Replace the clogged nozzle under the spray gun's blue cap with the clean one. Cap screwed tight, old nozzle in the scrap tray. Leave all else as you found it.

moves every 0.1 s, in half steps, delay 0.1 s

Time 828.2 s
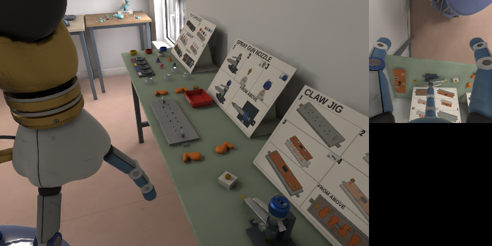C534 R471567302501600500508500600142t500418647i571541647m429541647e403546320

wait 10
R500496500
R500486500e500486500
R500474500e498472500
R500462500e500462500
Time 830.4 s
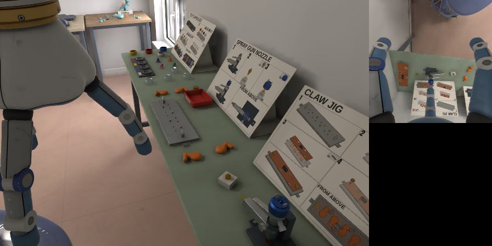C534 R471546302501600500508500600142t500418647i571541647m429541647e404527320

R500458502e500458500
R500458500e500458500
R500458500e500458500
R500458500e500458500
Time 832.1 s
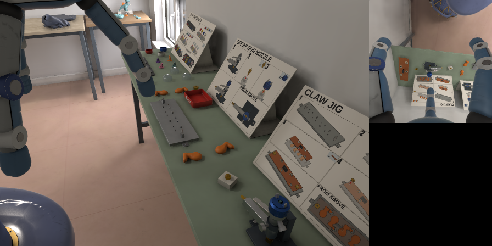C534 R474529308501600500508500600142t500418647i571541647m429541647e405508326

B518548499
B520553500
B522558500
B524561500
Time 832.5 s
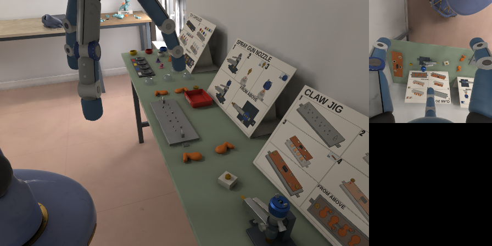C534 R483529328501600500508500600142t500418647i571541647m429541647e415508345

B525563499
B524562499
B524562500
B523560500
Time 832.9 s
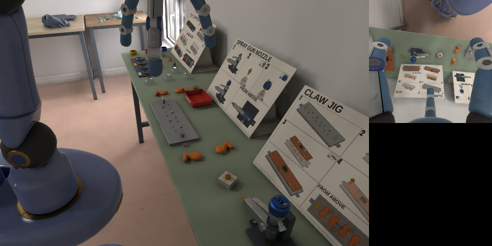C534 R496530353501600500508500600142t500418647i571541647m429541647e427508371

B521556500
B519550500
B517544500
B514536500
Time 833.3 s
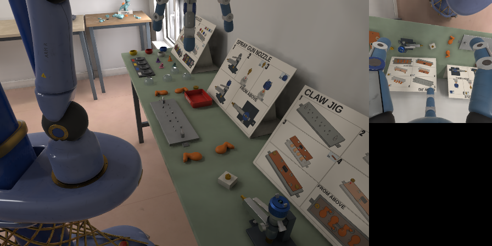C534 R507529378501600500508500600142t500418647i571541647m429541647e438508395

B511528499
B508520499
B504510500
hold
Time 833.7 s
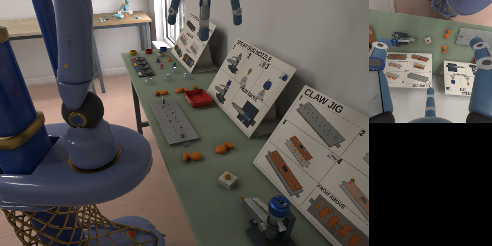C534 R513530390501600499508501600142t500418647i571541647m429541647e444508407

hold
hold
R502502500500504500500
R506510491500520500500t500506500i495497500m505497500
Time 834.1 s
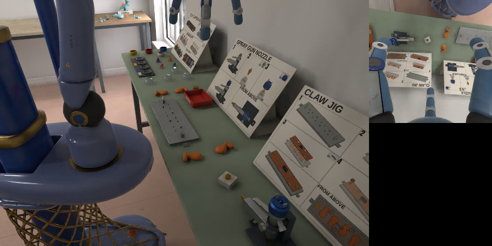C534 R513529391501600500508500600142t500418647i571541647m429541647e445508408

R514522482502542502500t500512500i490494500m510494500
R521536476502568502500t500511500i490494500m510494500
R527546469500590500500t500509499i491495499m509495499
R530550465498598500500t500506500i491495500m509495500
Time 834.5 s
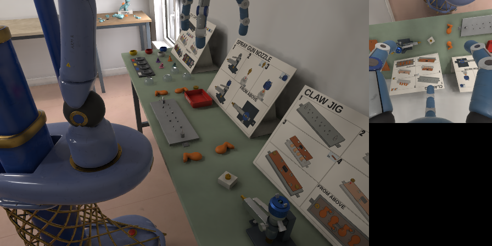C534 R516534387500600500539500592126t500429647i561535647m439535647e447509408

R533554462498602500500t500505500i490495500m510495500
R535556460498602500500t500506500i490494500m510494500
R533556460500602500500t500507500i490494500m510494500
R533556460500600500500t500508500i490494500m510494500
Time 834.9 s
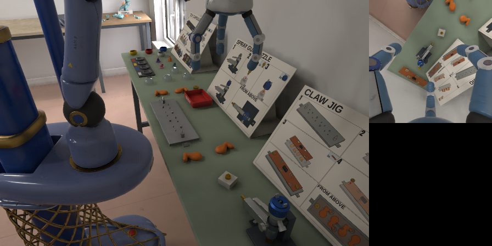C534 R523546379499600500592501540103t500437647i550529647m450529647e451510407

R533556462498600500500t500508500i490494498m510494498
R533556462498600500500t500508500i490494494m510494494
R533556462498600500500t500508500i490494490m510494490
R533556460498600500500t500508500i495497494m505497494
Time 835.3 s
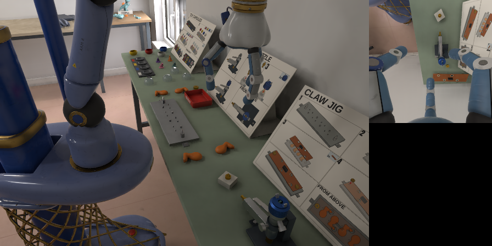C534 R530559370499600501593501464077t500447647i537521644m463521644e459512405

R533556462498600498500t500511495i497499496m503498496
R533558462498602498500t500512491
R533558462498602500500t500508497i495497498m505497498e549524502
R533558462498602500500t500510501i486492494m514492494e553528503
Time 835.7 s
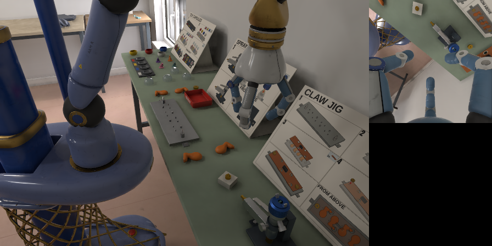C534 R537572361500600501542501409058t500460642i531518637m469518637e468516404

R532558464498600500500t500500499i501500500m499501500
R530558463498600500500t500503496i499499499m501500499
R532558464498600500500t500498495i508504503m492505503
R532558466498600500500i505503501m495503501
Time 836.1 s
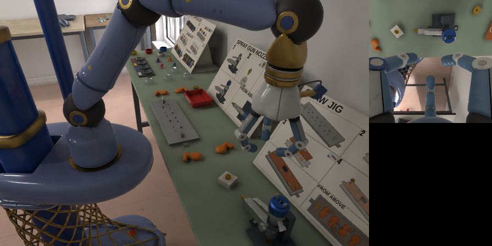C534 R544585353499600500466500406047t500466640i526515635m474515635e480523403

R530560465498600500500m496502501
R527558469498602498500
R524554474498598498500
R516544483498578500500
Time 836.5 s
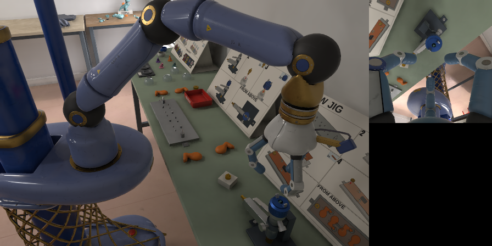C534 R550598345499600500410500455054t500465637i531518636m470518637e491533401

R511540488500556500500
R505544495500528498500
R500552498
R500548502498500500500
